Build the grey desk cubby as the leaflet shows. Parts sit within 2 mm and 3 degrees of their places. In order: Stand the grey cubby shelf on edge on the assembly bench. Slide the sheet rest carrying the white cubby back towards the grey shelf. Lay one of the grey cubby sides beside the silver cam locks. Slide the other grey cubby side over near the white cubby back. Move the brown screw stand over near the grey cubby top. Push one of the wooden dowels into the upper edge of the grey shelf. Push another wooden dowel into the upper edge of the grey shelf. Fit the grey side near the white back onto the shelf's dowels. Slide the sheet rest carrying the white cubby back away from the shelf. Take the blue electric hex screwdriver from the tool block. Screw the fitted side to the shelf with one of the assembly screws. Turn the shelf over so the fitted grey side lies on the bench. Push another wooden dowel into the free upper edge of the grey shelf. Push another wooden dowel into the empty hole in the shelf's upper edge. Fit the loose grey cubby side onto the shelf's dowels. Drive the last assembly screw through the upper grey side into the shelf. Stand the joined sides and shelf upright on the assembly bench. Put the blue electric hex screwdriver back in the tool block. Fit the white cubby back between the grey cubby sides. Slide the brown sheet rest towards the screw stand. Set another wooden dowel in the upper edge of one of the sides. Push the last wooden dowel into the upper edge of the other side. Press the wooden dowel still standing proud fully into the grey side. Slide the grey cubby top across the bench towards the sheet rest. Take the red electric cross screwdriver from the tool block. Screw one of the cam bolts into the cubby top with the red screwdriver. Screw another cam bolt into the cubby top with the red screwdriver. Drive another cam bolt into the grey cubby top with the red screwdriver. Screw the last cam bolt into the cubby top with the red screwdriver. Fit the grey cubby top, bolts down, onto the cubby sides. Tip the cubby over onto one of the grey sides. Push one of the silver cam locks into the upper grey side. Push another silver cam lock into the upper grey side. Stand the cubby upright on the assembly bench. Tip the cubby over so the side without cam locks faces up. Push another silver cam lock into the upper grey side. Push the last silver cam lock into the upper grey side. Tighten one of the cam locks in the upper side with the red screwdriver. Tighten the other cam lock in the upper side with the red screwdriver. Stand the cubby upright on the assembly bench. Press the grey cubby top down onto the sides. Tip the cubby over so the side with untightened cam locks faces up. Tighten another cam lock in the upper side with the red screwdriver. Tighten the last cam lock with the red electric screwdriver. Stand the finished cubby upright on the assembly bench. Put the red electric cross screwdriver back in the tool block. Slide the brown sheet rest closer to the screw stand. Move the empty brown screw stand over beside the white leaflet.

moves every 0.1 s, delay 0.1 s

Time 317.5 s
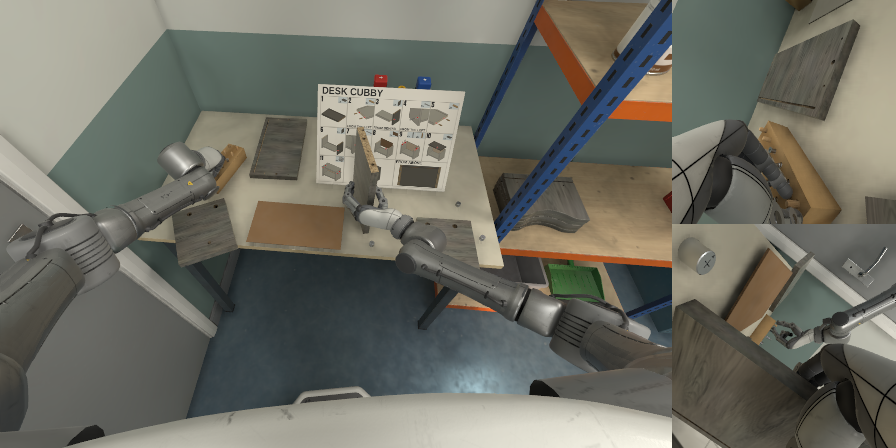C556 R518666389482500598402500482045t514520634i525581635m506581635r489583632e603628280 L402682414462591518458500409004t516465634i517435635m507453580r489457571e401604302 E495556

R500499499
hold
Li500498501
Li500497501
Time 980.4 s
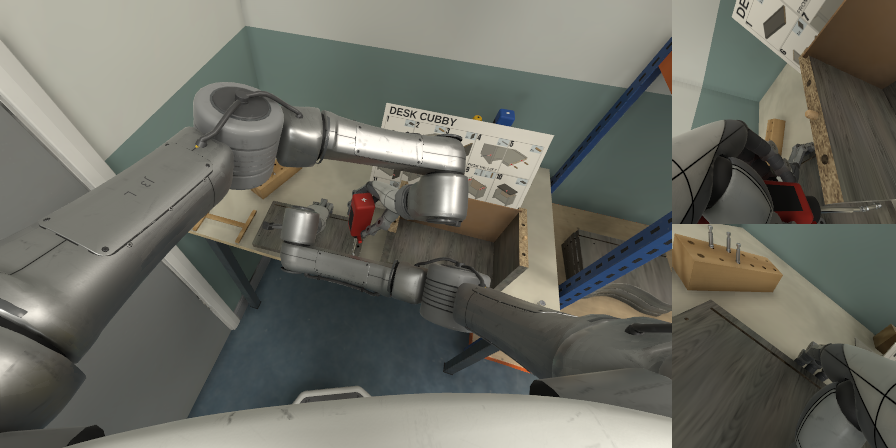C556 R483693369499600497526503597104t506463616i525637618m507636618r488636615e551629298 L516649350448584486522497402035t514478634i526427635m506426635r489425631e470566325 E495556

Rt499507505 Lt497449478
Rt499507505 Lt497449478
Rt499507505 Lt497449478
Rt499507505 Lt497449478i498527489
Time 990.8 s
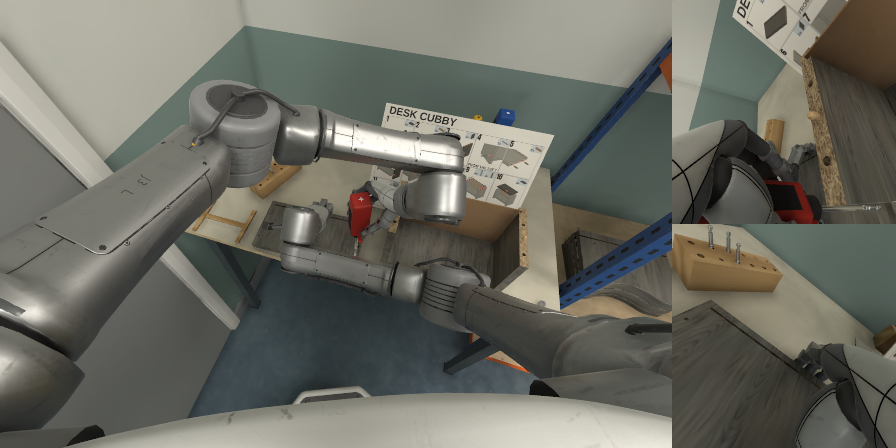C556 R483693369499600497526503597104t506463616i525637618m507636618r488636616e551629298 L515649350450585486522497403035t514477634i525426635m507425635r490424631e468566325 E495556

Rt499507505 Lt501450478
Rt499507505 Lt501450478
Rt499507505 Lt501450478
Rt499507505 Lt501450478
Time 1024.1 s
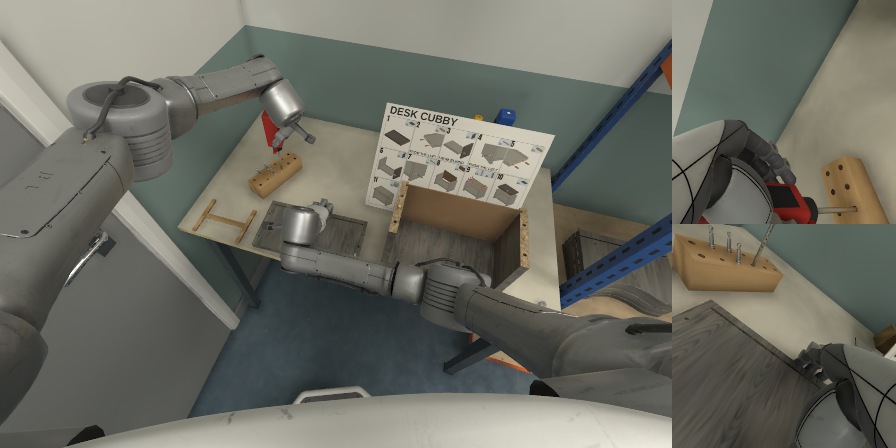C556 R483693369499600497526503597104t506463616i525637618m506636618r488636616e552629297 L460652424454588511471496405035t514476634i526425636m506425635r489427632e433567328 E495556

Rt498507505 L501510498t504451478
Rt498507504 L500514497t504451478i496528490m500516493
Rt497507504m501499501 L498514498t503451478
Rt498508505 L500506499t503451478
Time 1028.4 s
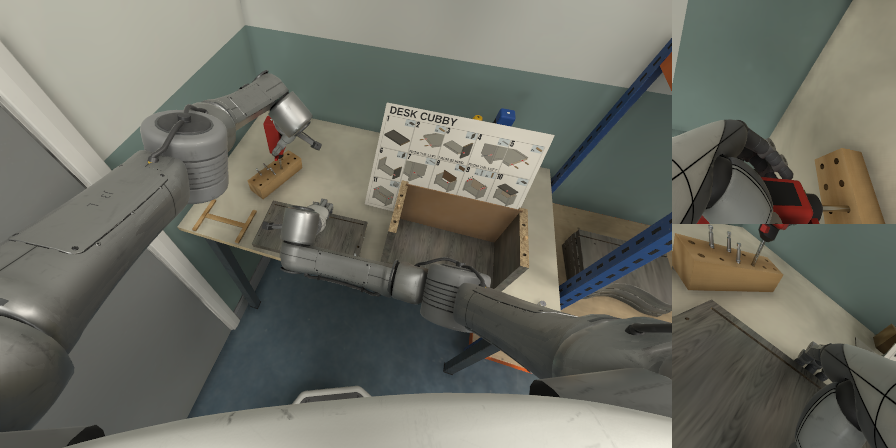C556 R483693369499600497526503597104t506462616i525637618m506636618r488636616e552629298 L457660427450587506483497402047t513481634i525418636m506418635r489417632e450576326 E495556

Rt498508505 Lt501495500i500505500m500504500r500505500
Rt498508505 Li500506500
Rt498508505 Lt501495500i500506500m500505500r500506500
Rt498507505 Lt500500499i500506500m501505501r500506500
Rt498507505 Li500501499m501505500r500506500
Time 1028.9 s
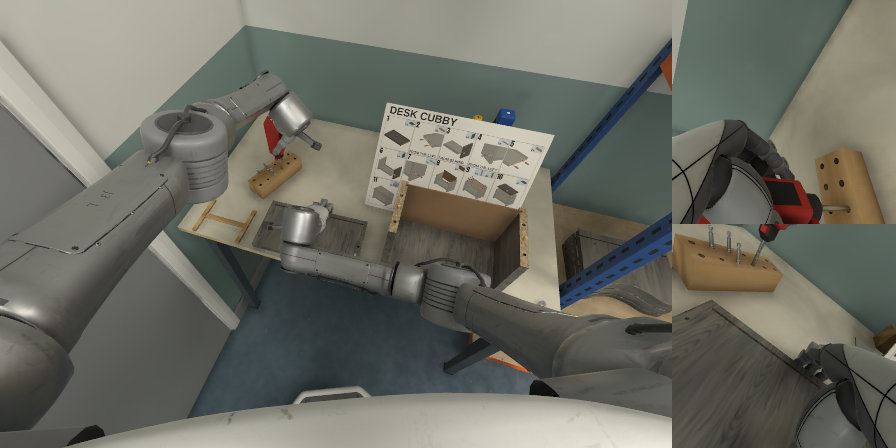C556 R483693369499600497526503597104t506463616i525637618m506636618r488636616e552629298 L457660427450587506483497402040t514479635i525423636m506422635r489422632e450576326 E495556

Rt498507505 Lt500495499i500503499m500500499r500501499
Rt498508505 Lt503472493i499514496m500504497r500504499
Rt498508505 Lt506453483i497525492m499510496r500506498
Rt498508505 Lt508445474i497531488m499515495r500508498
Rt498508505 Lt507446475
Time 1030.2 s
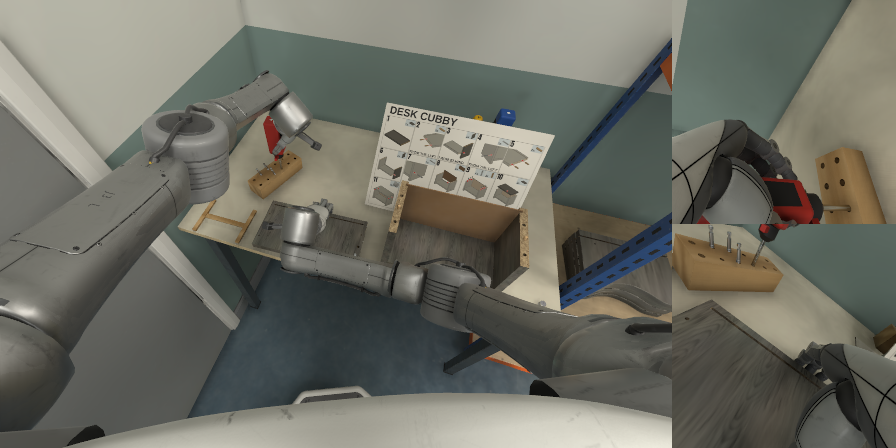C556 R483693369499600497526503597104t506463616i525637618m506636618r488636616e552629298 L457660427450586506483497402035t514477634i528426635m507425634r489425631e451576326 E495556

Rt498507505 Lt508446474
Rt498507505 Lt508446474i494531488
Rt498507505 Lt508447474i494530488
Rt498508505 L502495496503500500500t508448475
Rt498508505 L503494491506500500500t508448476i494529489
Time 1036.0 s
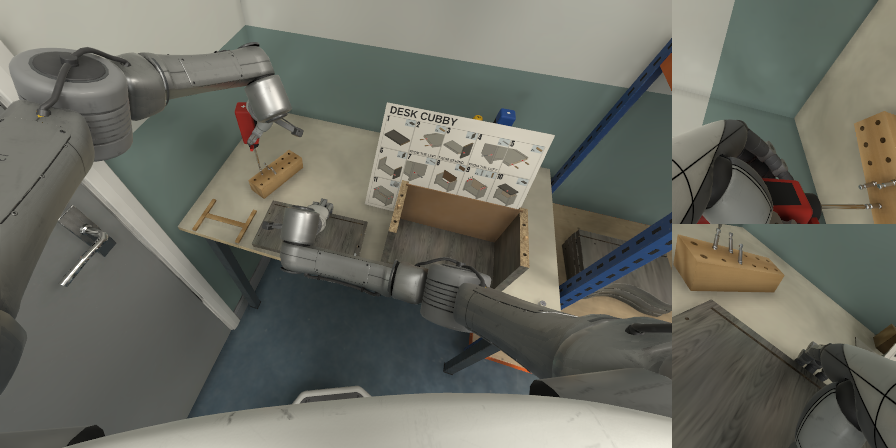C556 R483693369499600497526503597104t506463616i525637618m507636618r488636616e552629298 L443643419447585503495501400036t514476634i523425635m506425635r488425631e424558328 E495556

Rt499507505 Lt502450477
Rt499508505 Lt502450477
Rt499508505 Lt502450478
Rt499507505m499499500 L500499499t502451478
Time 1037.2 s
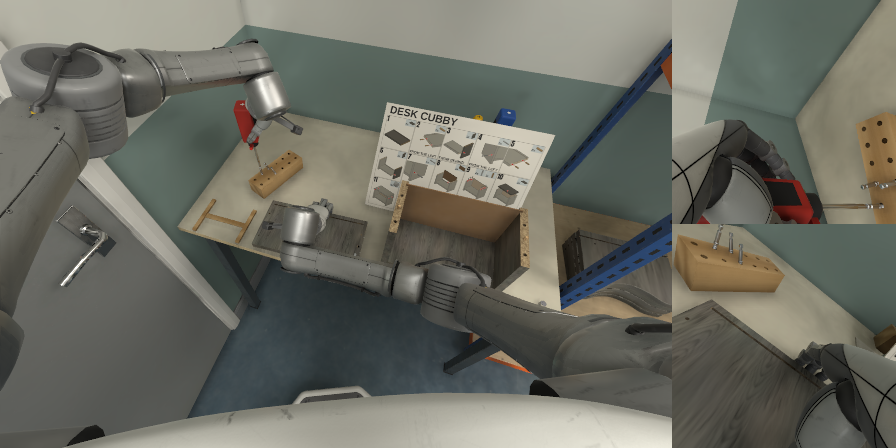C556 R483693369499600497525503597104t506463616i525637618m506636618r488636616e552629297 L443642418447585503495501400036t514477634i525425635m506425635r488425631e423557328 E495556

Rt499507505 L501489499t501450478
Rt499507505 L500487498t501450478
Rt499507505 L500486498t501450478i496527491
Rt499507505 L500486498t501450478
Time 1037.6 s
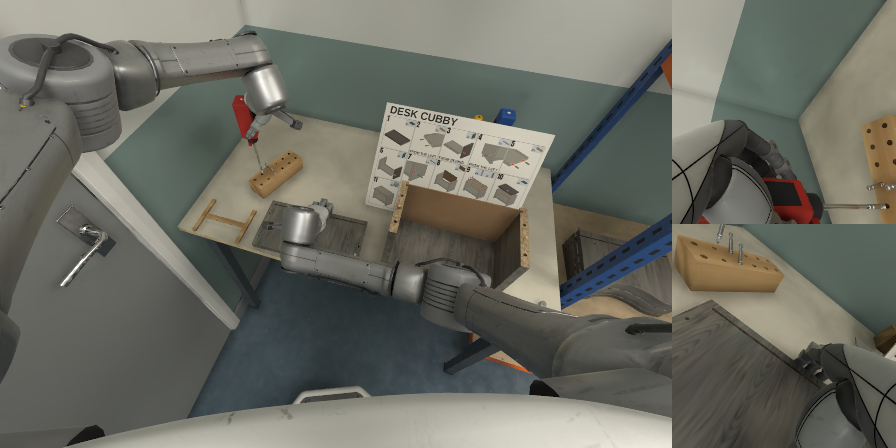C556 R483693369499600497526503597104t506463616i525637618m506636618r488636616e552629297 L443638418447585503495501400035t514477634i527425635m506425635r489425631e422555328 E495556

Rt499507505 L502487499t501450478
Rt499507505 L501489499t501450478
Rt499507505 L501492499t501450477
Rt499508505 Lt501450477i495527490
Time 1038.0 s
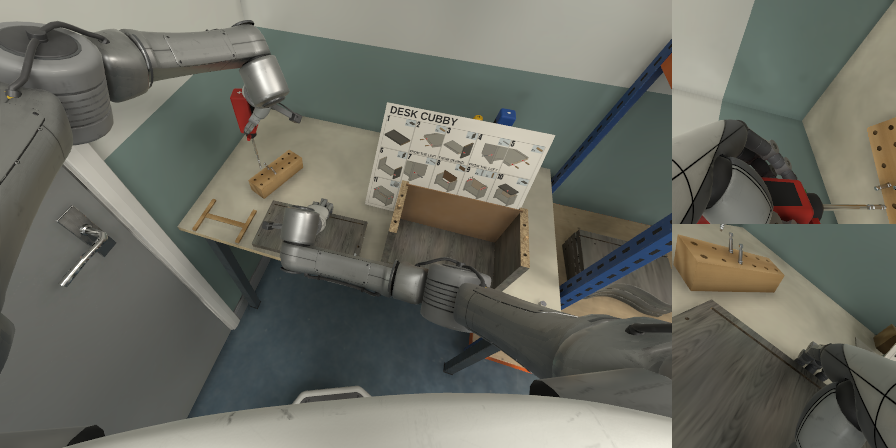C556 R483693369499600497526503597104t506463616i525637618m506636618r488636616e552629297 L443634418447585503495501400035t514477634i527425636m507425635r489425631e421552328 E495556

Rt499508505 Lt501450478
Rt498507505 Lt501450478
Rt498507505 Lt501450478
Rt498507505 L501490491499499500500t501450478
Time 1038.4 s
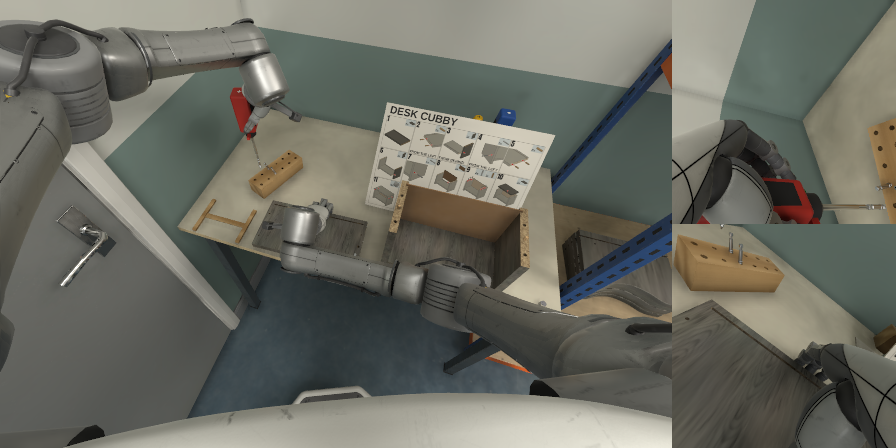C556 R483693369499600497526503597104t506463616i525637618m506636618r488636616e552629297 L443633418447585503495501400035t514477634i526425635m506425635r489425631e421551328 E495556

Rt498508505 L503479482498497499500t502450478i496528490
Rt498508505 L507477469498494499500t502450478
Rt498508505 L512484457497492500500t502450478
Rt498508505 L516502453498490501500t502450478
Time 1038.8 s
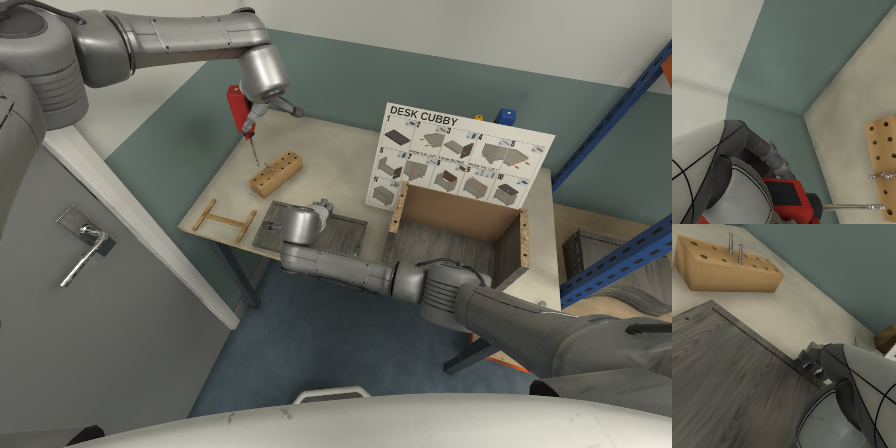C556 R484693369499600497526503597104t506463616i525637618m506636618r488636616e552629297 L445627409448586499501499400036t514477634i525425636m506425635r489425631e417546327 E495556

Rt498507505 L517519456500488502500t501450478
Rt498507505 L515531463501489502500t501450478
Rt498507505 L511531470502491501500t501450478
Rt498507505 L508526477502494501500t501450478e508523501
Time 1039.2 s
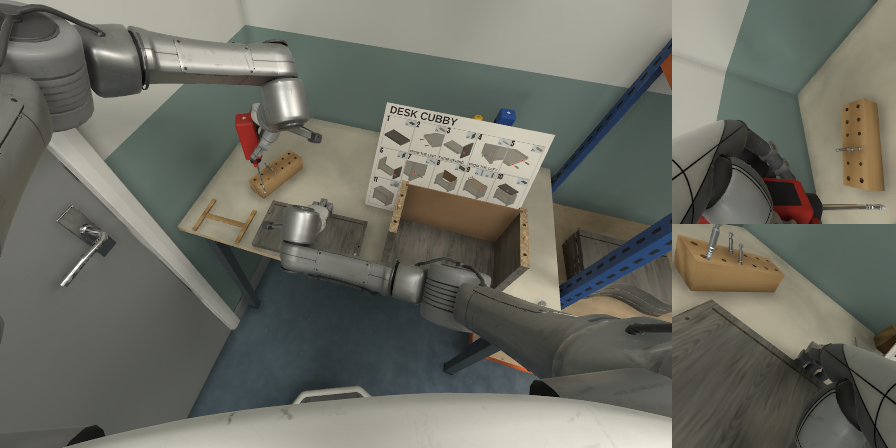C556 R483693369499600497526503597104t506463616i525637618m506636618r488636616e552629298 L451635393448585492515500401036t514477634i525425636m506425635r489425631e418547328 E495556

Rt498508505 L506520483501496501500t501450478e508519501
Rt498508505 L504512489501497501500t501450478r501508498
Rt498508505 Lt501450478
Rt498507505 L501499498500500500500t501450478
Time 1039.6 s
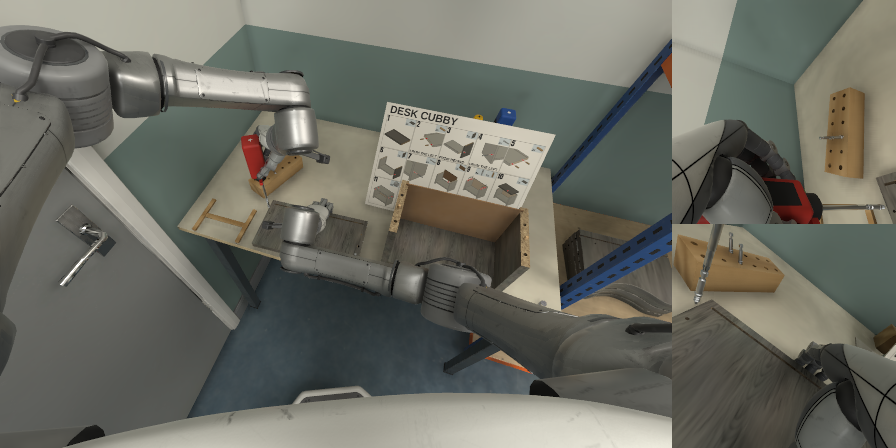C556 R483693369499600497526503597104t506463616i525637618m506636618r488636616e552629298 L453643387447584490521502402036t514477634i525425636m506425635r489425631e421553328 E495556

Rt498507505 Lt501450478
Rt498507505 Lt501450478
Rt498508505 L500502498t501450478
Rt498508505 L499507496499500499500t501450478
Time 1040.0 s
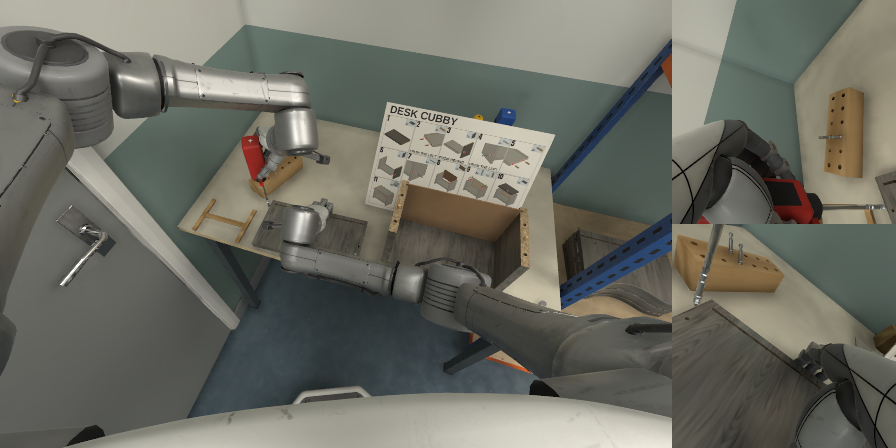C556 R483693369499600497526503597104t506462616i525637618m506636618r488636616e552629298 L453643387448585490521502402036t514477634i525425636m506425635r489425631e421553328 E495556

Rt498508505 L499508495t501450478
Rt498508505 L499505497t501450478
Rt498507505 Lt501450478
Rt498507505 L501500499t501450478
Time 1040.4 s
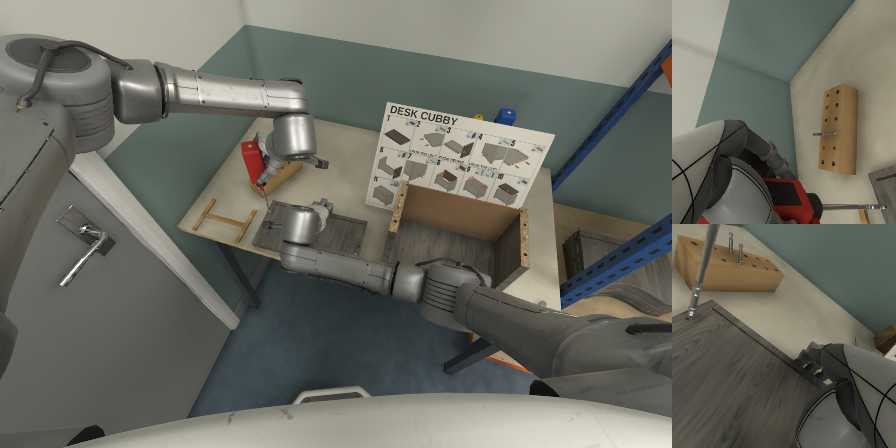C556 R483693369499600497526503597104t506463616i525637618m506636618r488636616e552629298 L452646386448585490521501402036t514477634i525425636m506425635r489425631e421555328 E495556

Rt498507505 Lt501450478
Rt498508505 Lt501450478
Rt498508505 Lt501450478
Rt498508505 Lt501450478
Rt498508505 Lt501450478
Rt498507505 L501499498501500500500t501450478
Rt498507505 Lt501450478
Rt498507505m501499501 L500500498t501450478
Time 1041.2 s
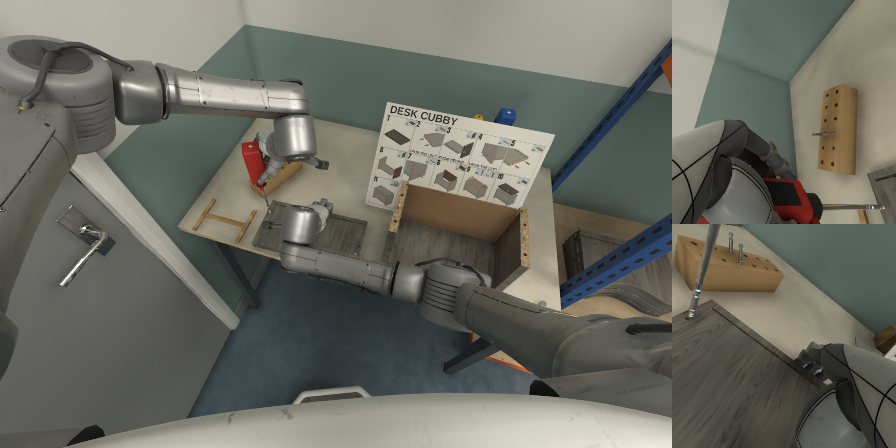C556 R483693369499600497526503597104t506463616i525637618m506636618r488636616e552629298 L452647386448585490521501402036t514477634i525425636m506425635r489425631e421555328 E495556

Rt498508505 Lt501450478
Rt498508505 L500500499t501450478
Rt498508505 L501500499t501450478
Rt498507505m500498500 L501500499t501450478
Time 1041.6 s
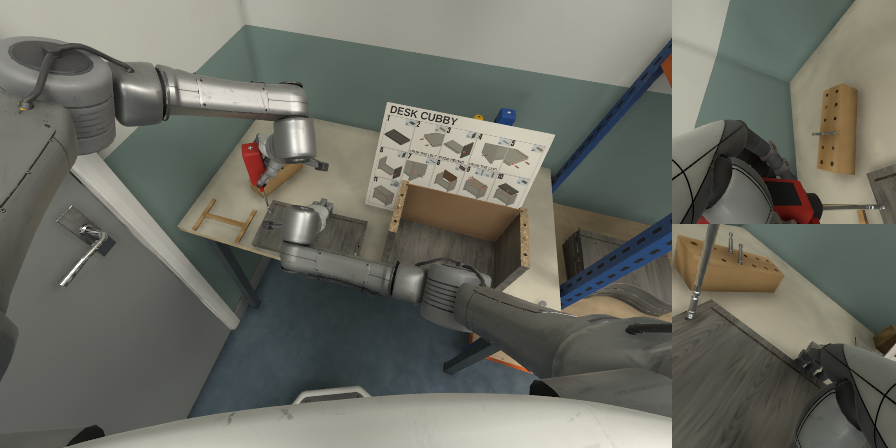C556 R483693369499600497526503597104t506463616i525637618m507636619r488636616e552629298 L452647386448585490521501402036t514477634i525425636m506425635r489425631e421555328 E495556

Rt498507505 L501500499t501450478
Rt498507505 Lt501450478
Rt498508505 L501500499t501450478
Rt498508505 Lt501450478
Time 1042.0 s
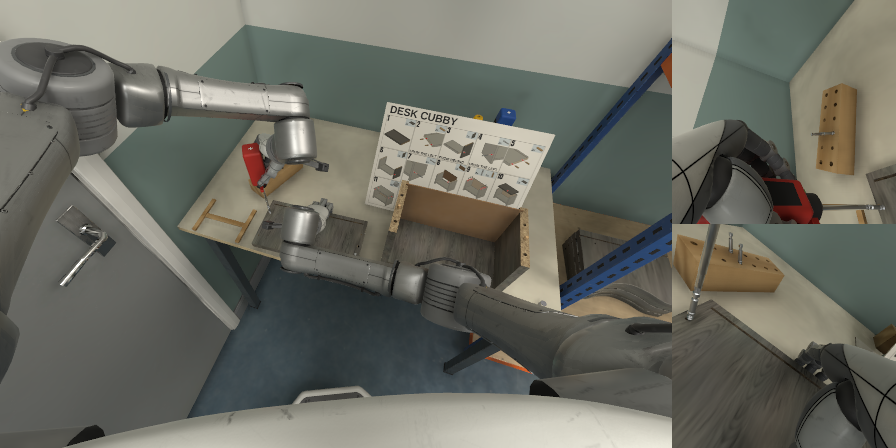C556 R483693369499600497526503597104t506463616i525637618m507636618r488636616e552629298 L452648386448585490521501402036t514477634i525425635m506425635r489425631e421556328 E495556

Rt498508505 Lt501450478
Rt498507505 Lt501450478
Rt498507505 Lt501450478
Rt498507505 Lt501450478
Rt499508505 L500499499t501450478
Rt499508505 L500498499t501450478
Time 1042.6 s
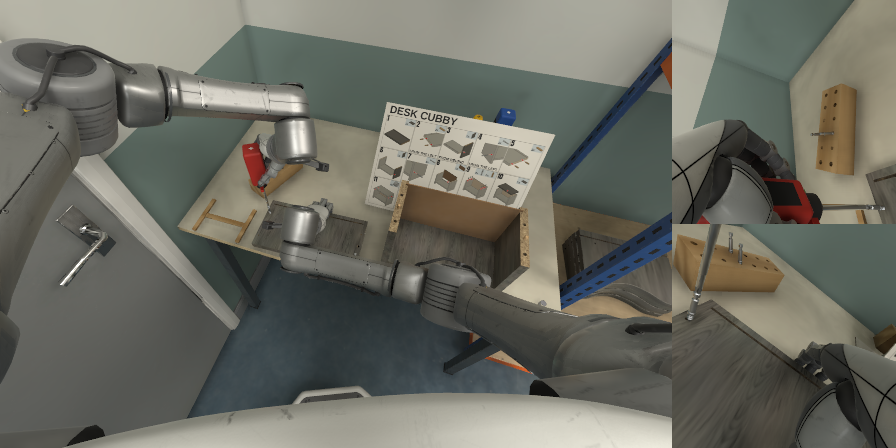C556 R483693369499600497526503597104t506462616i525637618m507636618r488636616e552629298 L452648386448585490521501402036t514477634i525425635m506425635r489425631e421556328 E495556

Rt499508505m499499501 L499497499t502450478
Rt499507505 L498497499t502450478
Rt499507505 L498498499t502450478
Rt498507505 Lt502450478
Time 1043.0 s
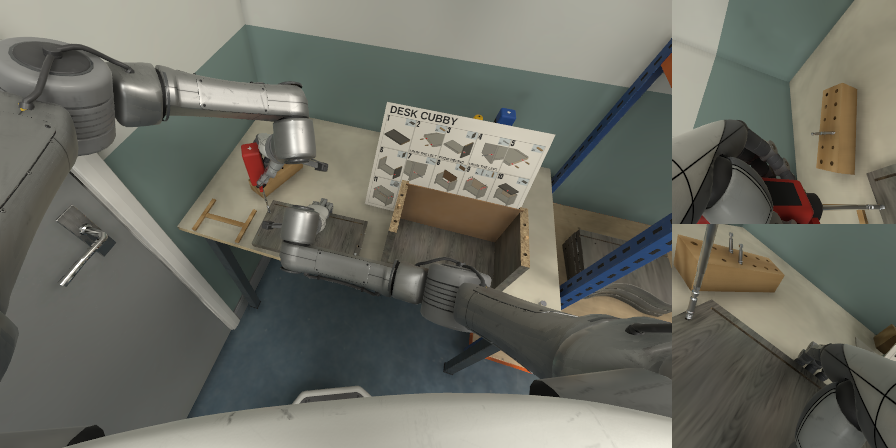C556 R483693369499600497525503597104t506463616i525637618m506636618r488636616e552629298 L452648386448585490521501402036t514477634i525425636m506425635r489425631e421555328 E495556

Rt498507505 Lt502451478
Rt498507505 L501499499t502450478
Rt498508505 Lt502450478
Rt498508505 L501500499t502450478
Rt498508505m500498500 L500500500t502451478
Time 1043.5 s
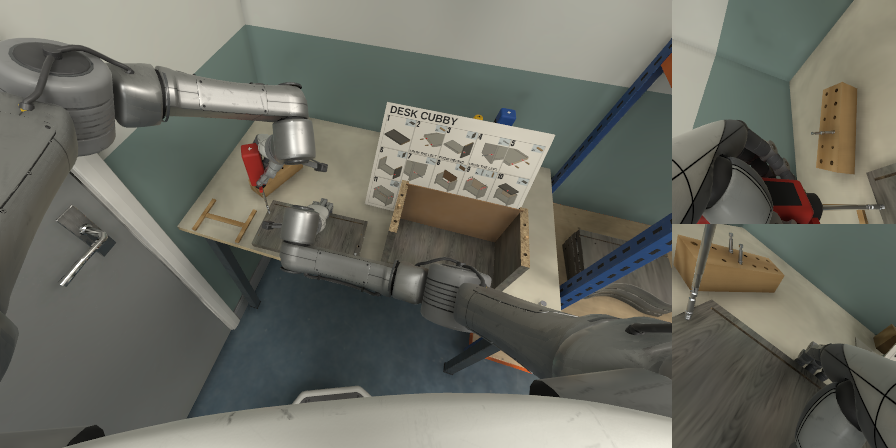C556 R483693369499600497525503597104t506463616i525637618m506636618r488636616e552629298 L452648386448585490521501402036t514477634i525425636m506425635r489425631e421556328 E495556

Rt498507505 L500500499t502451478
Rt498507505 L501499499t502450478
Rt498507505 L501500499t502450478
Rt498508505 Lt502450478
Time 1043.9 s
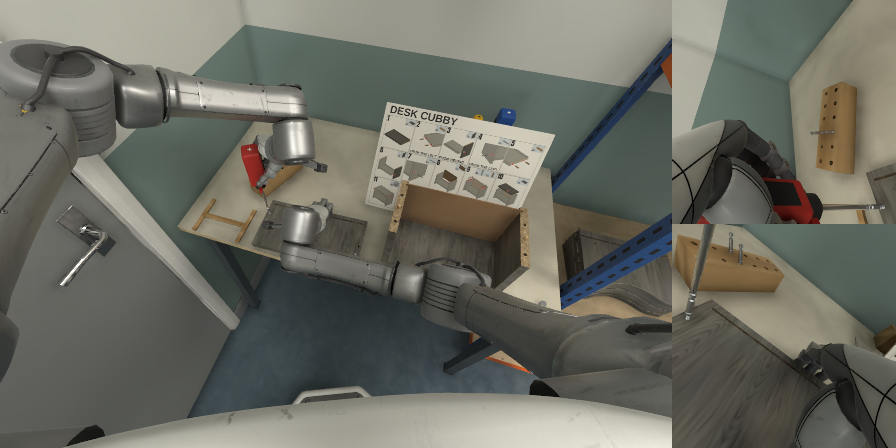C556 R483693369499600497526503597104t506463616i525637618m506636618r488636616e552629298 L452648386448585490521501402036t514477634i525425635m506425635r489425631e421556328 E495556

Rt498508505 Lt502450478r499508498
Rt498508505 Lt502451478
Rt498507505 Lt502451478
Rt498507505 Lt502450478
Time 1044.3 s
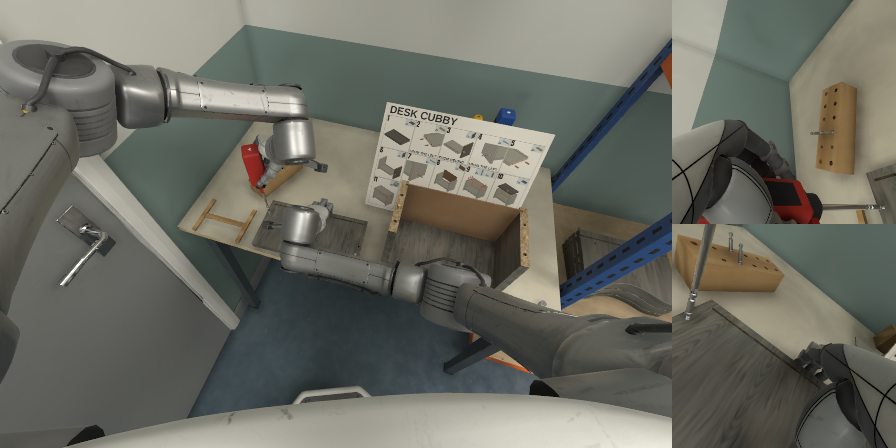C556 R483693369499600497526503597104t506463616i525637618m506636618r488636616e552629298 L452649386448585490521501402036t514477634i525425635m506425635r489425631e421556328 E495556

Rt498507505 Lt502450478
Rt498508505m501499501 L500501498t501450478
Rt498508505 Lt501451478
Rt498508505 Lt501451478
Rt498507505m500498501 L500502499t501450478
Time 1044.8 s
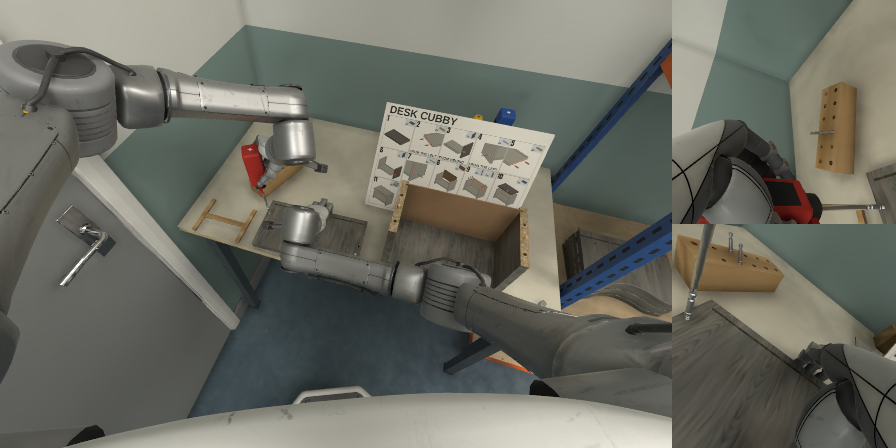C556 R483693369499600497526503597104t506463616i525637618m507636618r488636616e552629298 L452649386448585490521501402036t514477634i525425635m506425635r488425631e421556328 E495556

Rt498507505 Lt501450478
Rt498507505 Lt501451478r501508498
Rt498508505 Lt501451478
Rt498508505 Lt501451478
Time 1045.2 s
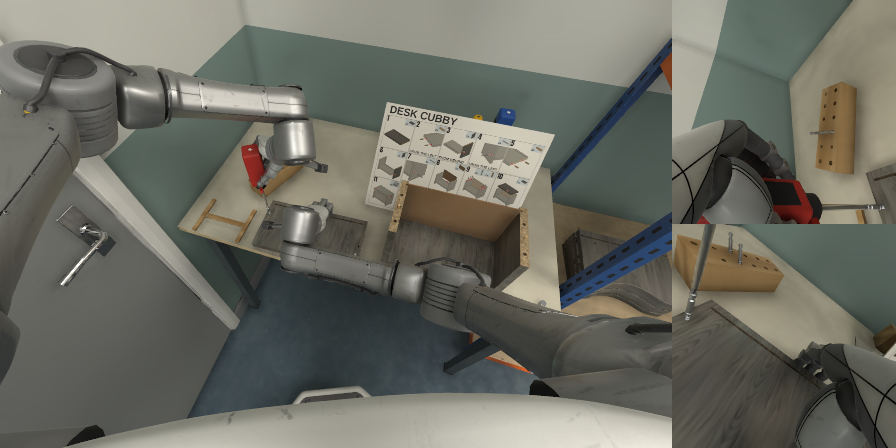C556 R483693369499600497526503597104t506463616i525637618m507636618r488636616e552629298 L452649386448585490521502402036t514477634i525425635m506425635r488425631e421556328 E495556

Rt498508505 Lt501451478
Rt498507505 Lt501451478
Rt498507505 Lt501451478
Rt498507505 Lt501451478
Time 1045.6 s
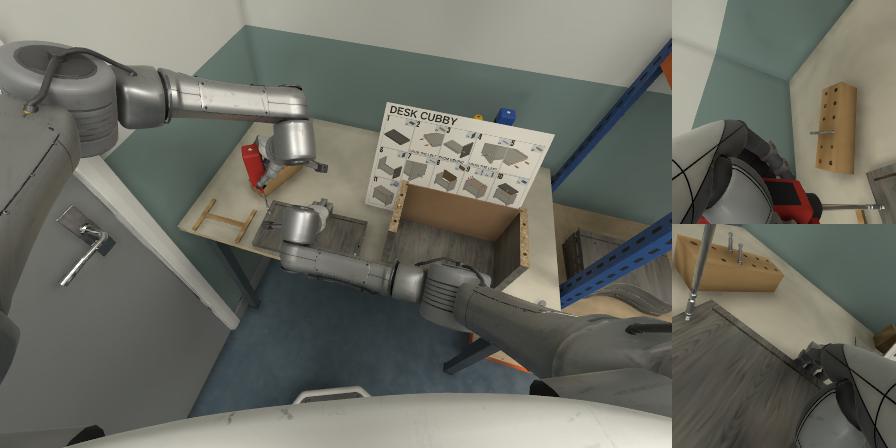C556 R483693369499600497526503597104t506463616i525637618m507636618r488636616e552629298 L452649386448585490521502402036t514477634i525425635m506425635r489425631e421556328 E495556

Rt498508505 Lt501451478
Rt499508505 Lt501451478
Rt499508505 Lt501451478
Rt499508505 Lt501451478
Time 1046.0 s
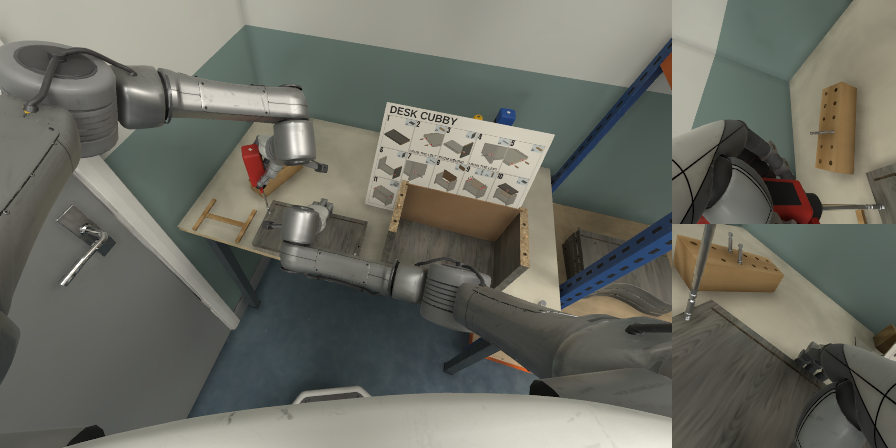C556 R483693369499600497526503597104t506463616i525637618m507636618r488636616e552629298 L452649386448585490521502402036t514477634i525425635m506425635r489425631e421556328 E495556

Rt498507505 Lt501451478
Rt498507505 Lt501451478
Rt498507505 Lt501451478
Rt499508505 Lt501451478
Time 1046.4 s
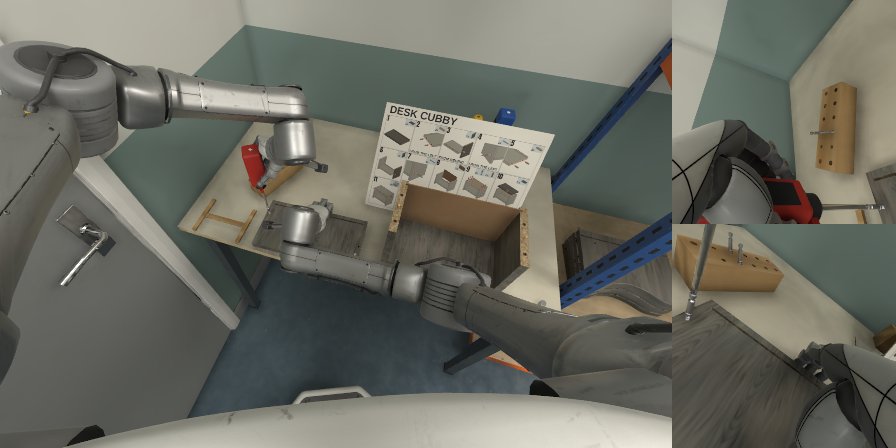C556 R483693369499600497526503597104t506463616i525637618m507636618r488636616e552629298 L452649386448585490521502402036t514477634i525425635m506425635r489425631e421556328 E495556

Rt499508505 L500501498t501451478
Rt499508505 Lt501451478
Rt499507505 Lt501451478
Rt499507505 Lt501451478
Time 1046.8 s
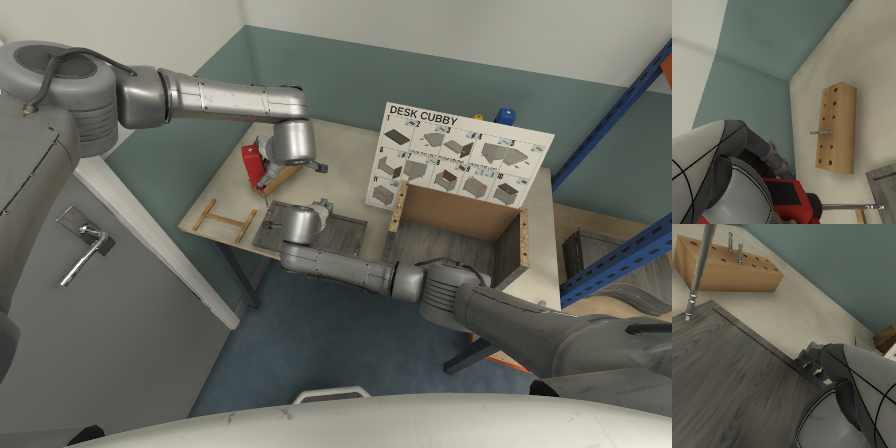C556 R483693369499600497526503597104t506463616i525637618m507636618r488636616e552629298 L452649386448585490521502402036t514477634i525425635m506425635r489425631e421556328 E495556

Rt499507505 L500502499t501451478
Rt499507505 Lt501451478
Rt499507505 Lt501451478
Rt499507505 Lt501451478
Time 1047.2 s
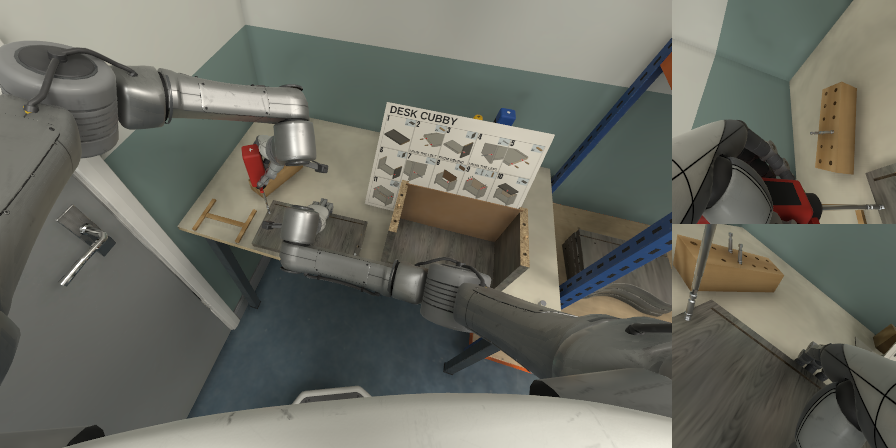C556 R483693369499600497526503597104t506463616i525637618m507636618r488636616e552629298 L452649386448585490521502402036t514477634i525425635m506425635r489425631e421557328 E495556

Rt499507505m499499500 Lt501451478
Rt499508505 Lt501451478
Rt499508505 Lt501451478
Rt499507505 Lt501451478
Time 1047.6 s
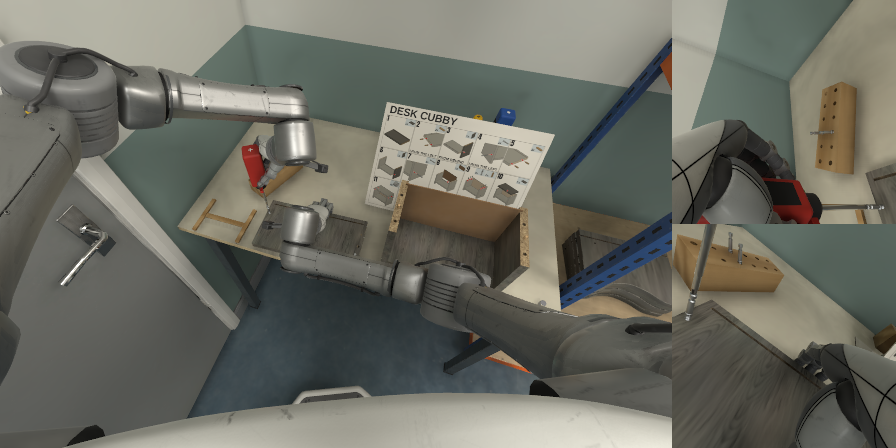C556 R483693369499600497526503597104t506463616i525637618m506636618r488636616e552629298 L452649386448585490521502402036t514477634i525425635m506425635r489425631e421557328 E495556

Rt498507505m500498501 Lt501451478
Rt498507505 Lt501451478
Rt498507505 Lt501451478
Rt498508505 Lt501451478
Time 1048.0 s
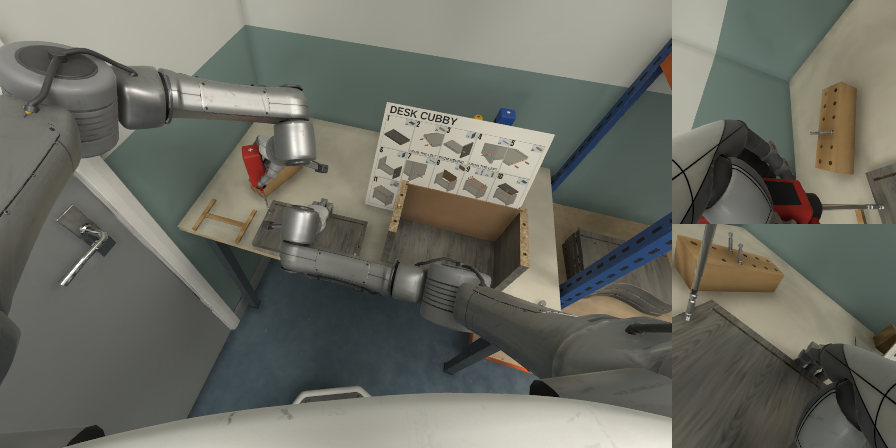C556 R483693369499600497526503597104t506463616i525637618m506636618r488636616e552629298 L452649386448585490521502402036t514477634i525425635m506425635r489425631e421557328 E495556

Rt498508505 Lt500451478
Rt498508505 Lt500451478
Rt498508505 Lt500451478
Rt498508505 Lt500451478
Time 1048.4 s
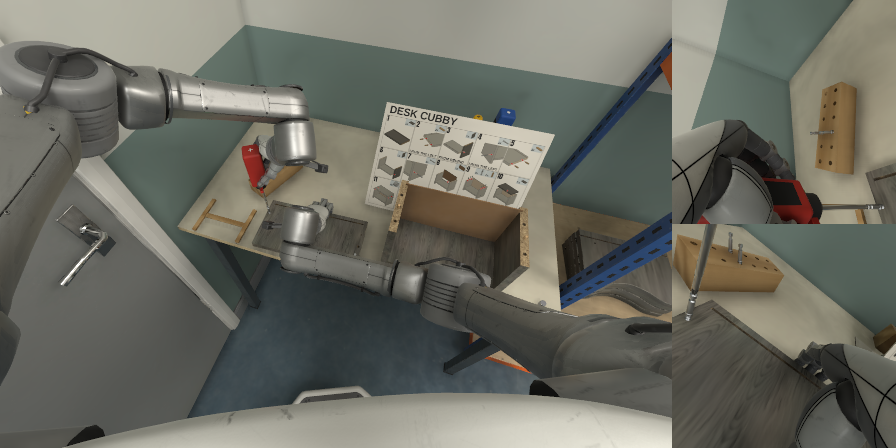C556 R483693369499600497526503597104t506463616i525637618m506636618r488636616e552629298 L452649386448585490521502402036t514477634i525425635m506425635r489425631e421557328 E495556

Rt498507505m501499500 Lt500451478
Rt498507505 Lt500451478
Rt498507505 Lt500451478
Rt498508505 Lt500451478
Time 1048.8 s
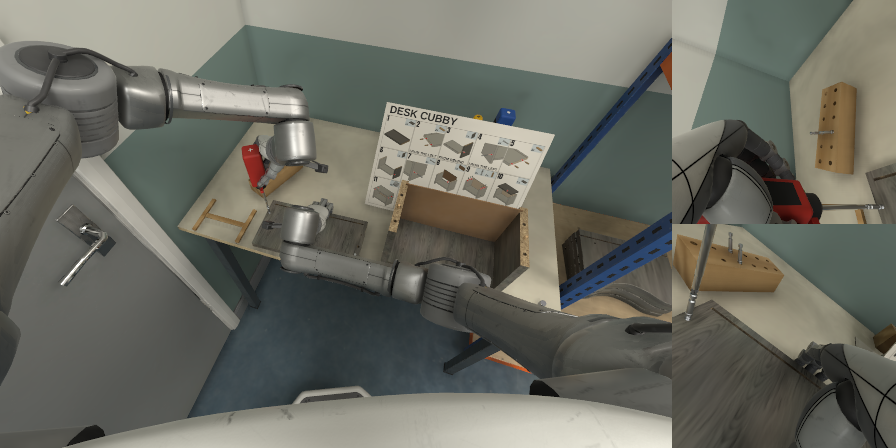C556 R483693369499600497526503597104t506462616i525637618m507636618r488636616e552629298 L452649386448585490521502402036t514477634i525425635m506425635r489425631e421557328 E495556

Rt498508505 Lt500451478
Rt498508505 Lt502447475i497531488m500515495r500509497
Rt498508505 L500504498t503444472i496533487m500516494
Rt498507505 L500506498t503444472
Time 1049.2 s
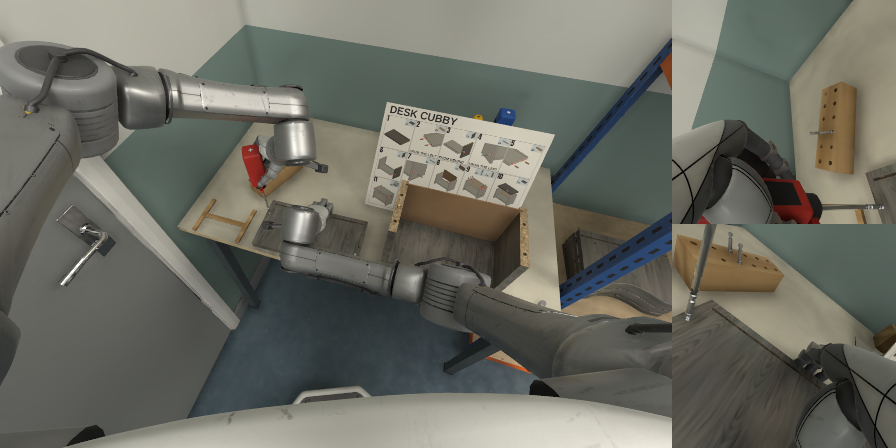C556 R483693369499600497526503597104t506463616i525637618m507636618r488636616e552629298 L452649386448585490521502402035t514477634i526425635m506425635r489425631e421557328 E495556

Rt498507505 L500507498t503444471i497534486
Rt498507505m500498501 L498506500t503444471i504536485
Rt498507505 L498507500t502444471
Rt498507505 Lt503443471i495532487r500507498
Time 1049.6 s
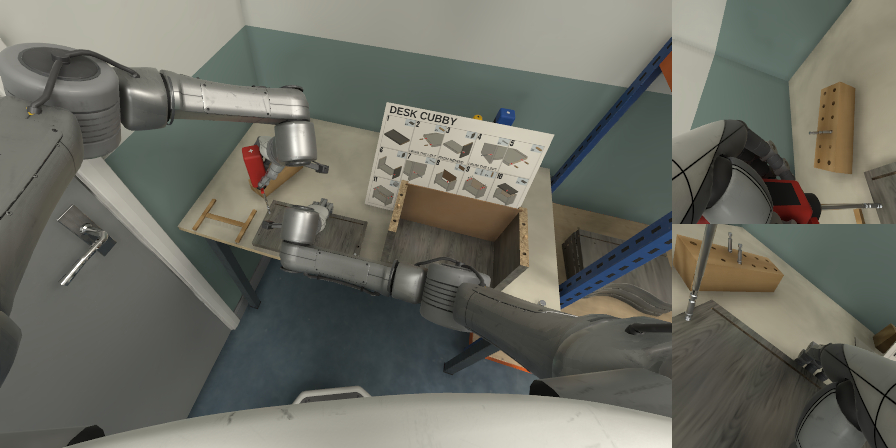C556 R483693369499600497526503597104t506463616i525637618m507636618r488636616e551629298 L452649387448585490521502402035t514477634i526425635m507425635r489426630e421557329 E495556

Rt498507505 Lt508443470i498534486r500507499
Rt498507505 L498507499t508443470
Rt498507505 Lt508443470
Rt498507505 L499508498t508443470i492533486r499508498
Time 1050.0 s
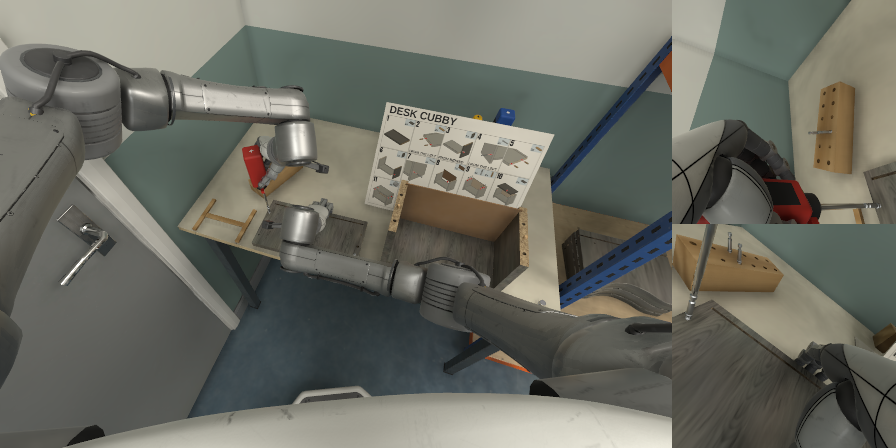C556 R483693369499600497526503597104t506463616i525637618m507636618r488636616e551629299 L452650387448585490521502402035t514477634i529425635m507425634r489426631e422557329 E495556

Rt498508505 Lt508442470i489531487
Rt498508505 Lt508442470i490532487
Rt498508505 Lt508443470i495534486r500508498
Rt498507505 L497506500t508444470i499536485
